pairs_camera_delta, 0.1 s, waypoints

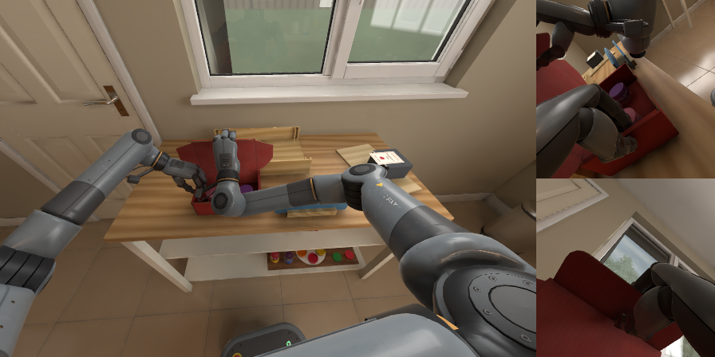R -142 -128 587, -7 -56 82, -1 -82 -57, 2, tips 17 34 124, 24 53 125, 6 53 125, -13 53 122. L -261 42 651, 14 69 71, -99 15 5, 9, tips 16 -32 124, 24 -57 126, 6 -58 125, -14 -58 122. Base. Camera 565, 0 -70 -71

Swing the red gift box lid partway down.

R: position x=+1 y=-3 z=+0 rotation rx=-11.0 ry=+0.6 rz=-0.4 grip=+5 thumb thumb_x=+0 thumb_y=-4 thumb_z=+0 index index_x=+1 index_y=+5 index_z=+0 middle middle_x=+0 middle_y=+5 middle_z=+0 ring ring_x=+0 ring_y=+5 ring_z=+0 | L: position x=-1 y=-10 z=-11 rotation rx=+0.1 ry=+0.0 rz=+0.0 grip=+4 thumb thumb_x=+0 thumb_y=+4 thumb_z=+0 index index_x=+0 index_y=-4 index_z=-1 middle middle_x=+0 middle_y=-4 middle_z=-1 ring ring_x=+0 ring_y=-5 ring_z=+0 | base forward=+0 left=+0 turn_left=+0.0
